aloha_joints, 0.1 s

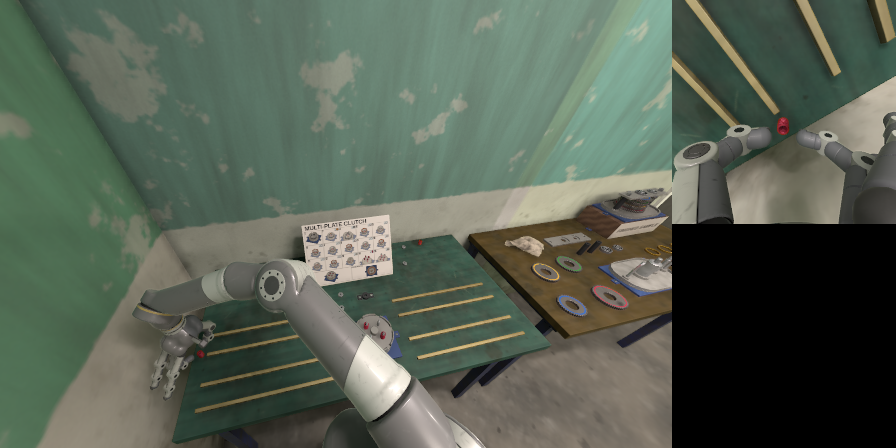R joints -41 73 49 64 -75 77 -87, 353 636 34, 0 0 -100, -91 41 0, 30, tips 0 -27 158, 30 124 157, 0 25 160, -30 124 157. Torso joints 803. Base. Camera 26 159 863, 78 2 -63, 3 -100 0
[-0.720, 1.270, 0.863, 1.117, -1.308, 1.336, -1.520, 0.19, 0.000, -0.027, 0.158, 0.030, 0.124, 0.157, 0.000, 0.025, 0.160, -0.030, 0.124, 0.157, 0.803, 0.000, 0.000, 0.000]

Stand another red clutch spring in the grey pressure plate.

[-0.725, 1.293, 0.854, 1.111, -1.310, 1.310, -1.509, 0.20, 0.000, -0.027, 0.158, 0.030, 0.124, 0.157, 0.000, 0.026, 0.160, -0.030, 0.125, 0.157, 0.803, 0.000, 0.000, 0.000]
